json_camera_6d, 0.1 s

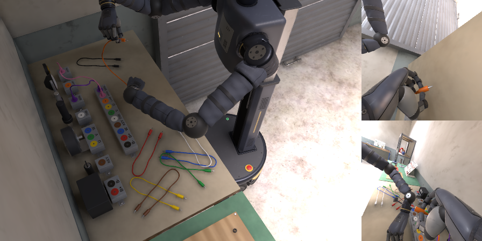R -247 -319 1311, 27 79 55, -9 59 -81, 2, tips 18 34 106, 19 56 108, 7 46 62, -10 43 56, -22 42 51. L -219 -131 1522, -37 27 89, -37 84 -41, 1, tips 18 -34 106, 20 -56 108, 6 -44 64, -10 -41 57, -21 -41 52. Base. Camera 1214, 0 -57 -82
{"right": {"position": [-0.247, -0.319, 1.311], "rotation": [0.959, -0.170, -0.225, -0.085, 0.586, -0.806], "gripper": 0.002, "thumb": [0.018, 0.034, 0.106], "index": [0.019, 0.056, 0.108], "middle": [0.007, 0.046, 0.062], "ring": [-0.010, 0.043, 0.056], "little": [-0.022, 0.042, 0.051]}, "left": {"position": [-0.219, -0.131, 1.522], "rotation": [0.854, 0.476, 0.211, -0.366, 0.837, -0.406], "gripper": 0.001, "thumb": [0.018, -0.034, 0.106], "index": [0.020, -0.056, 0.108], "middle": [0.006, -0.044, 0.064], "ring": [-0.010, -0.041, 0.057], "little": [-0.021, -0.041, 0.052]}, "base": [0.000, 0.000, 0.000]}

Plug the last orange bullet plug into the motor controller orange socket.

{"right": {"position": [-0.276, -0.325, 1.351], "rotation": [0.995, -0.018, -0.101, -0.068, 0.623, -0.779], "gripper": 0.000, "thumb": [0.018, 0.041, 0.103], "index": [0.020, 0.049, 0.104], "middle": [0.007, 0.046, 0.062], "ring": [-0.010, 0.043, 0.056], "little": [-0.021, 0.042, 0.051]}, "left": {"position": [-0.224, -0.154, 1.484], "rotation": [0.829, 0.453, 0.328, -0.289, 0.849, -0.443], "gripper": 0.000, "thumb": [0.019, -0.041, 0.102], "index": [0.021, -0.046, 0.103], "middle": [0.006, -0.045, 0.063], "ring": [-0.010, -0.042, 0.057], "little": [-0.021, -0.041, 0.052]}, "base": [0.000, 0.000, 0.000]}
